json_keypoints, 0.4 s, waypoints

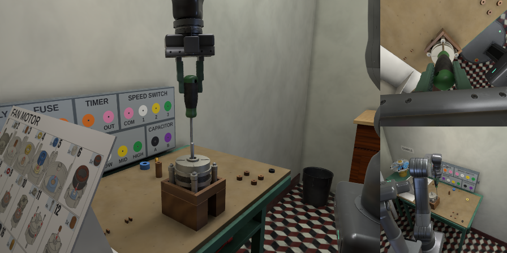R 514 28 317, -5 4 -100, -83 -56 2, 32. Base. Camera 243 608 381, 41 -88 -24, -91 -42 -1
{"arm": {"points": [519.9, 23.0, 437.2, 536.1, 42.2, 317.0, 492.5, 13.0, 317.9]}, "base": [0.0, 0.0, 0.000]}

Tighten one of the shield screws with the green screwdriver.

{"arm": {"points": [520.8, 24.1, 428.5, 529.5, 43.0, 308.4, 499.0, 11.9, 309.2]}, "base": [-0.1, -0.1, 0.000]}
